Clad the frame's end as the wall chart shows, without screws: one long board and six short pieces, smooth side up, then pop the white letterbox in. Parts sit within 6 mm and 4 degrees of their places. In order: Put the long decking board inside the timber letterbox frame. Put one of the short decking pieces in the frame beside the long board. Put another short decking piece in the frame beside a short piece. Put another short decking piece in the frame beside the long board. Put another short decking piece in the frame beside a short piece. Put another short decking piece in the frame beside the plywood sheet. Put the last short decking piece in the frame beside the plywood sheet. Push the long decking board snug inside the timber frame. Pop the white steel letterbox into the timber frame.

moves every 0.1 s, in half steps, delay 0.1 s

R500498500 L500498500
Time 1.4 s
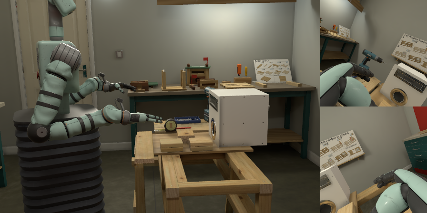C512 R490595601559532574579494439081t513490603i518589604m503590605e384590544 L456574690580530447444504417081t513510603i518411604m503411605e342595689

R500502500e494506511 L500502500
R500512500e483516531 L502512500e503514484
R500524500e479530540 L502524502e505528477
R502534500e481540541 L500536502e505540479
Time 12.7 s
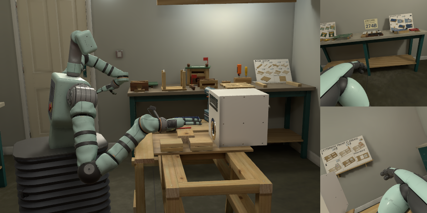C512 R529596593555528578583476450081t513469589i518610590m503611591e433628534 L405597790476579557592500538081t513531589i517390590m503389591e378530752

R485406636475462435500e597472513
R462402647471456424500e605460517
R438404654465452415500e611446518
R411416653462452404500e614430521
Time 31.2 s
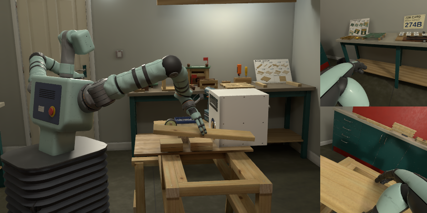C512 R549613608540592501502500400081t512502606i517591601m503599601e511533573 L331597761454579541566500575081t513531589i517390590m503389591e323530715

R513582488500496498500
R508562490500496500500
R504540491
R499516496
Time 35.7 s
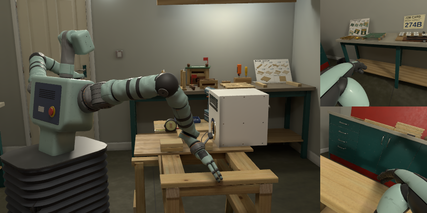C512 R556642552549587497506493400081t513482599i517600597m504601599e506548542 L331597761454579541566500575081t513531589i517390590m503389591e323530715

hold
R500494500
R500478502m500496502
R500458502502500500500m500496501
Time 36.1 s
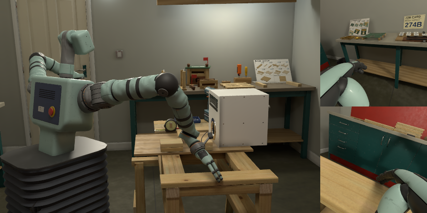C512 R556642552549587497506493400081t513482599i517598600m504600600e506548542 L331597761454579541566500575081t513531589i517390590m503389591e323530715

R499436504m500499500
R497424514m500501499
R495420534500500498500
R496424554501500496500
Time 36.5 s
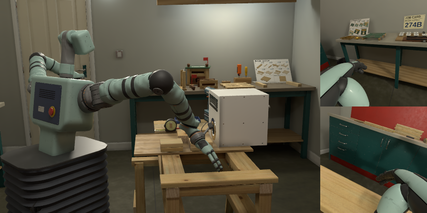C512 R556629554549587498506494400081t513482599i517598600m504597601e500544535 L331597760454579541566500575081t513531589i517390590m503389591e323530715

R495446579501502494500m500501500
R493470597501502494500
R492484605501500494500
R492488605504500493500
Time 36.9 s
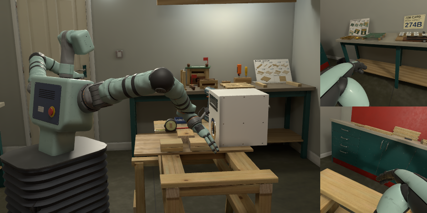C512 R555618570552585498505495400081t513482599i517598600m504598601e503543540 L331597760454579541566500575081t513531589i517390590m503389591e323530715

R492490605504502493500
R490492602504502493500
R490496602503500495500
R492498605503500495500
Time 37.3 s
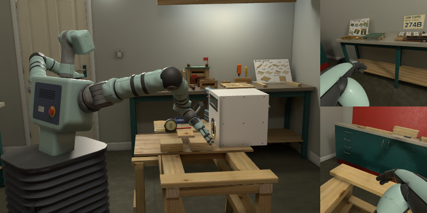C512 R553616593557582499504497400081t513482599i517598600m504598601e511544558 L331597761454579541567500575081t513531589i517390590m503389591e323530715

R490502604504500493500e516506606
R490504602504500493500e507504610
R492506603504500493500e500510604
R490508600504500493500e492512605
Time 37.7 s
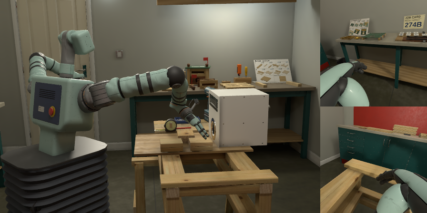C512 R551617617560580501503499400081t513482599i517598600m504598601e515545580 L331597761454579541567500575081t513531589i517390590m503389591e323530715

R492510594503500495500
R493510587503500497500
R495512562503500497500
R495510540
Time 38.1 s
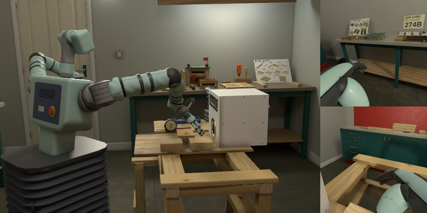C512 R550620639564577501502500400081t513482599i517598600m504598601e512548601 L331598761454579541567500575081t513531589i517390590m503389591e323530715

R498504518
hold
hold
hold
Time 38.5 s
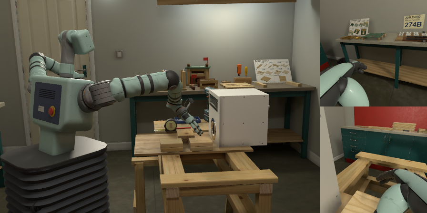C512 R549621644564577502502501400081t513482599i517598600m504598601e510551607 L331598761454579541567500575081t513531589i517390590m503389591e323530715

hold
hold
R501498496
hold
R501498496
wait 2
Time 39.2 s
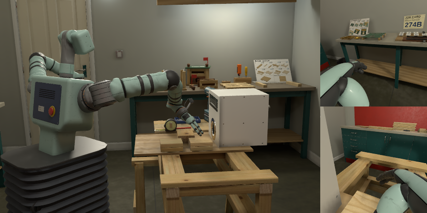C512 R550622644564576502502501400081t513482599i517598600m504598601e511551606 L331597761454579541566500575081t513531589i517390590m503389591e323530715

R499514496
R497534495498500500500
R497544497
R498546500
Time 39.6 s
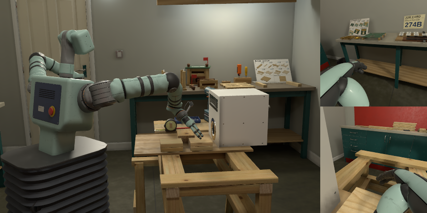C512 R549627644565576501502500400081t513482599i517598600m504598601e511554607 L331597761454579541566500575081t513531589i517390590m503389591e323530715

R499540504
R498526508
R497512505
R498502500
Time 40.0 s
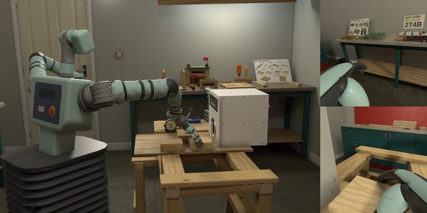C512 R549635645565576501502500400081t513482599i517598600m504598601e510560610 L331597761454579541567500575081t513531589i517390590m503389591e323530715

hold
Ri500499500
Rt500503502i500496502m500496502
Rt500505502i500497501m500494503
Rt500505502i500498501
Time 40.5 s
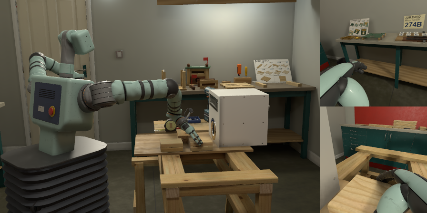C512 R549635645565576501502500400081t513483600i518597600m504597602e509561610 L331597761454579541566500575081t513531589i517390590m503389591e323530715

Rt500506503m500495503
Rt500501501m500501500
Rt500502501m500501499
Rt500505502
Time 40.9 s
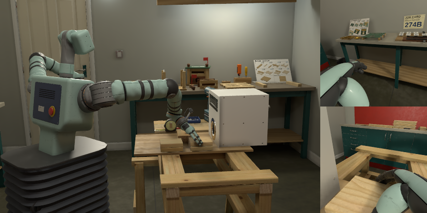C512 R549635646565576501502500400081t513487602i518595601m504593604e509561610 L331597761454579541566500575081t513531589i517390590m503389591e323530715

hold
hold
Rt500506502i500495502m500498501
Rt500521503i500486504m500492501
Rt501536501i499477505m500486502
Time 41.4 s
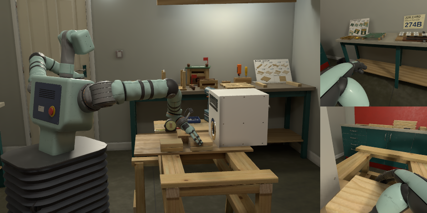C512 R549635646565576501502500400081t513492604i518594601m504594603e509561610 L331598761454579541566500575081t513531589i517390590m503389591e323530715

R500498498t501540500i499475505m500485502
hold
Ri499475504
Ri499474504
Rt500536499m500484501
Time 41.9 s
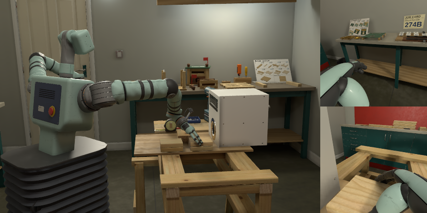C512 R549635646565576501502500400081t513496605i518593602m503594603e509561611 L331598761454579541566500575081t513531589i517390590m503389591e323530715

R501496496
R501488496
R502476492
R507470475
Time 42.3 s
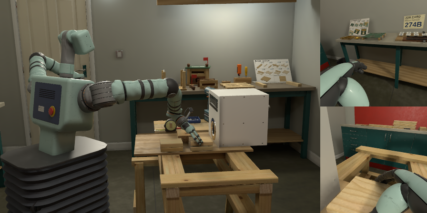C512 R549633645564576501502500400081t513495605i517593602m503593603e510560610 L331598761454579541566500575081t513531589i517390590m503389591e323530715

R510468455
R507476430
R501482410
R497486401
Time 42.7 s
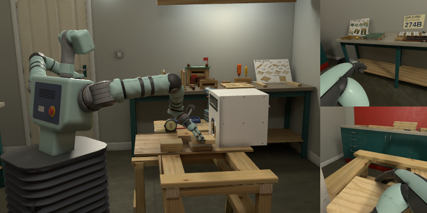C512 R551628634565576502503500400081t513495605i517593602m503593603e513554601 L331598761454579541566500575081t513531589i517390590m503389591e323530715

R496490397500500500500
R502490398
R510490400498500502500
R525494405
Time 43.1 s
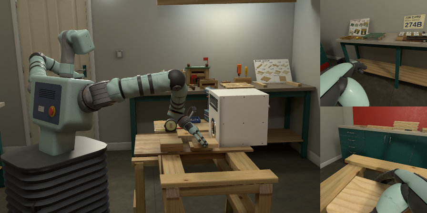C512 R551626612565576503503500400081t513495605i517593602m503593603e515548582 L331597761454579541566500575081t513531589i517390590m503389591e323530715

R544496411500500500500
R565498428
R578500443
R589502460498498500500
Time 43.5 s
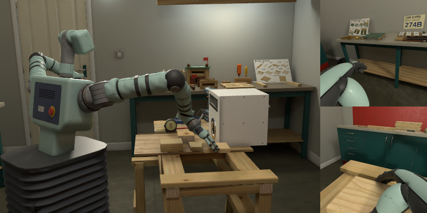C512 R563626595564577502504500400081t512495605i517593602m503593603e514547566 L331597760454579541566500575081t513531589i517390590m503389591e323530715

R594504473
R595506478
R593508477
R582516471
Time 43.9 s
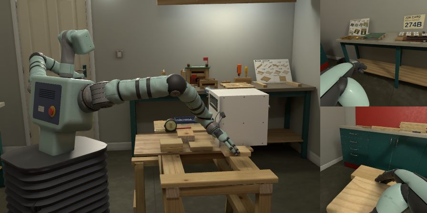C512 R584628588564577502504499400081t512495605i517593602m503593603e515551567 L331597761454579541567500575081t513531589i517390590m503389591e323530715

R565524467
R541524472502498498500
R521520480
R507510487
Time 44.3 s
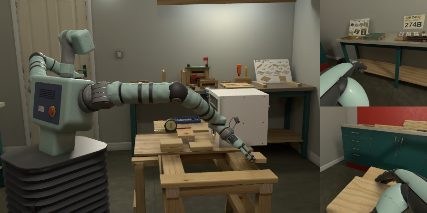C512 R597635581564577503505500400081t512495605i517593602m503593603e516561570 L331597761454579541567500575081t513531589i517390590m503389591e323530715

hold
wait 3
R498496500
R498496502
hold
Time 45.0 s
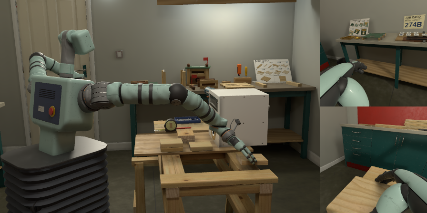C512 R597635581564577503505500400081t512495605i517593602m503593603e516561570 L331597761454579541566500575081t513531589i517390590m503389591e323530715

R496494501
Rt502537499i499476504m501484502
hold
hold
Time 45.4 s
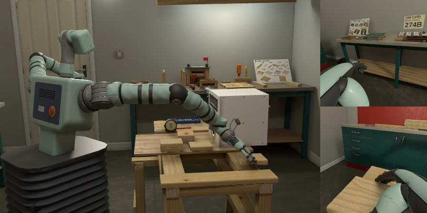C512 R597635581564577503505500400081t513495605i517593602m503593603e516561570 L331597761454579541566500575081t513531589i517390590m503389591e323530715

R499512496
R499528494
R497530495500502498500
R497524497
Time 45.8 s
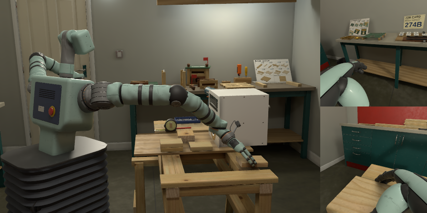C512 R597639581564577503505500400081t513495604i517593602m503593603e516564571 L331597761454579541566500575081t513531589i517390590m503389591e323530715

R498512500500500500500
hold
hold
hold
hold
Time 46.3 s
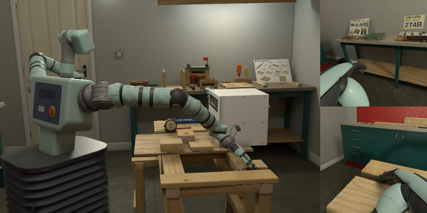C512 R597642581564576503504500400081t513495604i517593602m503593603e516567573 L331597761454579541566500575081t513531589i517390590m503389591e323530715

Rt501519502i499488503m501492501
Rt501500500i500500501m500500501
Rt500499500i500501499m500501499
Rt500499500i500501499m500501499
Rt500499500i500502498m500502498
R498498500t500498500i500503498m500503498
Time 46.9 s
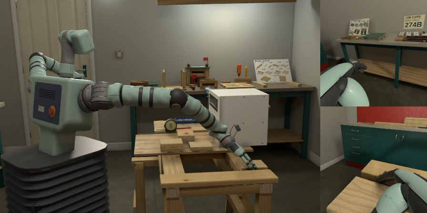C512 R597642581564576503504500400081t513493604i517594601m503595602e516567573 L331597761454579541566500575081t513531589i517390590m503389591e323530715

Rt500497499i500503498m500504497
Rt500496498i500501499m500502499
R498496498496500499500t500493497i500500501m500499501
R498494498492500500500i500498502m500497502
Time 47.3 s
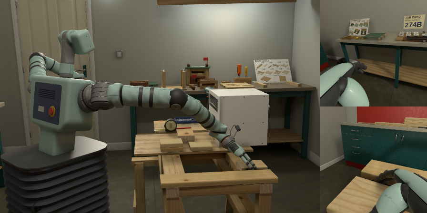C512 R597643581564576503504500400081t513490603i517597599m503598600e516567573 L331597761454579541566500575081t513531589i517390590m503389591e323530715

R498492498488500499500
R498492500484500499500t500498499
R500490498482500498500
R500490498482500498500
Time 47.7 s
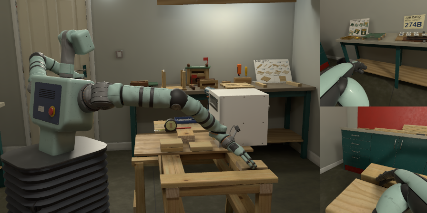C512 R597642580565576496504491400081t513484601i517595601m503595602e516568576 L331597761454579541566500575081t513531589i517390590m503389591e323530715

R498492498484500499500
R498492498484500499500
R500492490486500499500
R500494480
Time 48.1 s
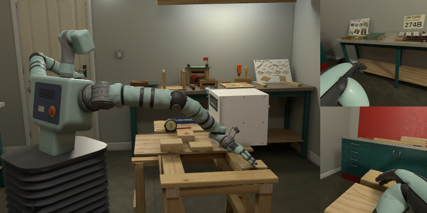C512 R598640580565574486504478403081t513484600i517595601m503595602e516570580 L331597761454579541567500575081t513531589i517390590m503389591e323530715

R498498471
R499498469
R499498477
R498498489
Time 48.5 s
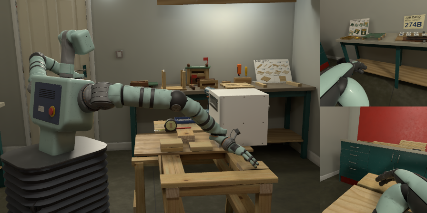C512 R598640575566574484504475403081t513483600i517595601m503595602e516570578 L331597761454579541566500575081t513531589i517390590m503389591e323530715

hold
hold
R499478506t499498498i500502499m500503499
R497458512500502500500t500498499
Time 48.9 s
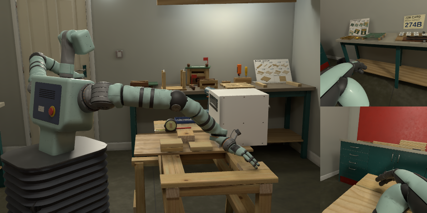C512 R598640573566574484504475403081t513483600i517595601m503595602e516569577 L331597761454579541566500575081t513531589i517390590m503389591e323530715

R491434512t500498499
R482420515
R461422528i500501499
R441436544504500501500
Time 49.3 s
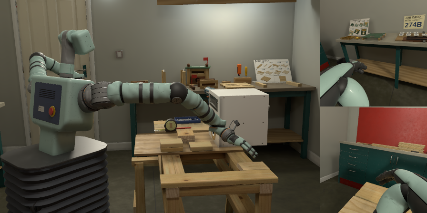C512 R596628576566574484504475403081t513481599i517597600m503598601e516559574 L331597761454579541566500575081t513531589i517390590m503389591e323530715

R426458556506500501500
R417478562506500501500
R414488565508502500500
R414490565508502500500
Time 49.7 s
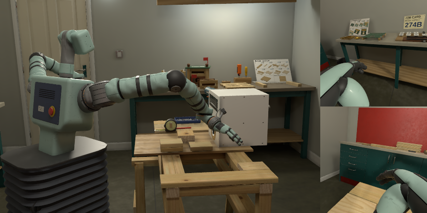C512 R581619588565574487505479402081t513481599i517598599m503598601e515547572 L331597761454579541566500575081t513531589i517390590m503389591e323530715

R414492565508500502500
R414494565508500502500
R414496565508502502500
R414498567508502502500
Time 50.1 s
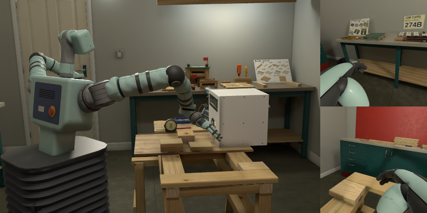C512 R562617603566575492504485401081t513481599i517598599m503598601e514543577 L331597761454579541566500575081t513531589i517390590m503389591e323530715

R414500565508500502500
R414500565508500502500
R414504565508500502500
R412506567508500502500
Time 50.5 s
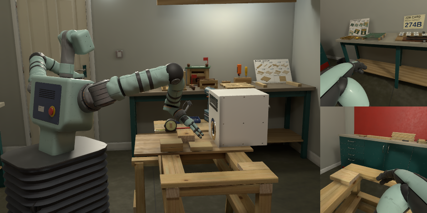C512 R544617618565576496504491401081t513481599i517598599m503598601e513542587 L331597761454579541566500575081t513531589i517390590m503389591e323530715

R412508567508500502500
R414508565507500504500e481512576
R419510560507500504500e478512573
R426512556506500501500e480520563
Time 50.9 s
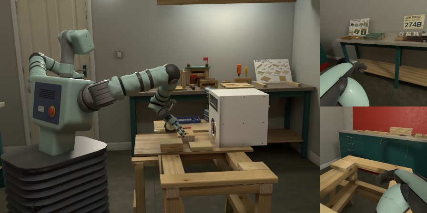C512 R525619632565576500505496400081t513481599i517598599m503598601e511543602 L331597761454579541567500575081t513531589i517390590m503389591e323530715

R444514541504500501500e483524551
R464512525
R481504510
R494500501
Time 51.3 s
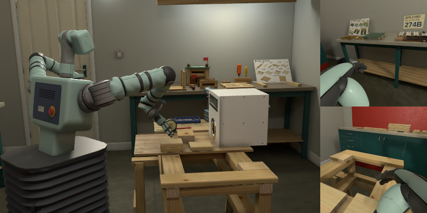C512 R512622642565576502505499400081t513481599i517598599m503598601e507547613 L331598761454579541567500575081t513531589i517390590m503389591e323530715

R498498498502500500500
R500498498
R500502498
R500516498
